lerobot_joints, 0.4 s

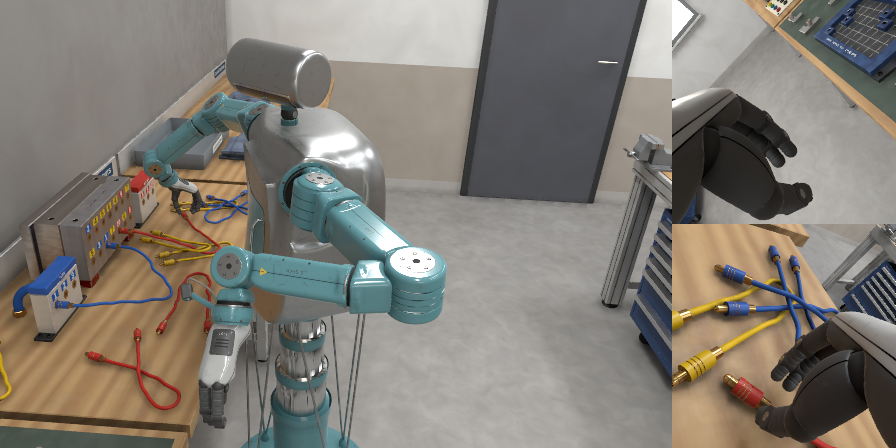R joints 72 78 -110 71 83 -82 166, 243 -651 40, 5 -8 -100, -97 -22 -3, 27, tips 15 26 124, 21 68 126, 4 68 125. L joints 99 109 -100 141 49 -96 101, 273 503 236, 0 0 -100, -34 -94 0, 28, tips 15 -25 124, 21 -68 125, 4 -68 125. Torso joints 401. Base. Camera 330 1210 919, -29 -85 -45, -95 30 4
{"right_j1.pos": 72.2, "right_j2.pos": 78.0, "right_j3.pos": -109.8, "right_j4.pos": 70.8, "right_j5.pos": 83.4, "right_j6.pos": -82.1, "right_j7.pos": 166.1, "right_grip.pos": 29, "right_thumb_x.pos": 15.3, "right_thumb_y.pos": 25.8, "right_thumb_z.pos": 124.3, "right_index_x.pos": 20.9, "right_index_y.pos": 68.3, "right_index_z.pos": 125.5, "right_middle_x.pos": 4.4, "right_middle_y.pos": 68.2, "right_middle_z.pos": 125.3, "left_j1.pos": 99.4, "left_j2.pos": 109.3, "left_j3.pos": -99.8, "left_j4.pos": 141.2, "left_j5.pos": 49.2, "left_j6.pos": -96.0, "left_j7.pos": 100.6, "left_grip.pos": 29, "left_thumb_x.pos": 14.9, "left_thumb_y.pos": -25.0, "left_thumb_z.pos": 124.1, "left_index_x.pos": 21.0, "left_index_y.pos": -68.1, "left_index_z.pos": 125.3, "left_middle_x.pos": 4.3, "left_middle_y.pos": -68.2, "left_middle_z.pos": 124.9, "t1.pos": 401.4, "forward.pos": 0.0, "left.pos": 0.0, "turn_left.pos": 0.0}

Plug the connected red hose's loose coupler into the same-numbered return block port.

{"right_j1.pos": 68.3, "right_j2.pos": 74.2, "right_j3.pos": -110.1, "right_j4.pos": 64.9, "right_j5.pos": 85.3, "right_j6.pos": -78.2, "right_j7.pos": 164.7, "right_grip.pos": 29, "right_thumb_x.pos": 15.4, "right_thumb_y.pos": 25.8, "right_thumb_z.pos": 124.3, "right_index_x.pos": 20.9, "right_index_y.pos": 68.7, "right_index_z.pos": 124.9, "right_middle_x.pos": 4.4, "right_middle_y.pos": 68.2, "right_middle_z.pos": 125.3, "left_j1.pos": 99.4, "left_j2.pos": 109.3, "left_j3.pos": -99.8, "left_j4.pos": 141.2, "left_j5.pos": 49.1, "left_j6.pos": -96.0, "left_j7.pos": 100.6, "left_grip.pos": 30, "left_thumb_x.pos": 15.0, "left_thumb_y.pos": -24.8, "left_thumb_z.pos": 124.2, "left_index_x.pos": 21.0, "left_index_y.pos": -67.4, "left_index_z.pos": 125.6, "left_middle_x.pos": 4.3, "left_middle_y.pos": -68.3, "left_middle_z.pos": 124.9, "t1.pos": 401.5, "forward.pos": 0.0, "left.pos": 0.0, "turn_left.pos": 0.0}
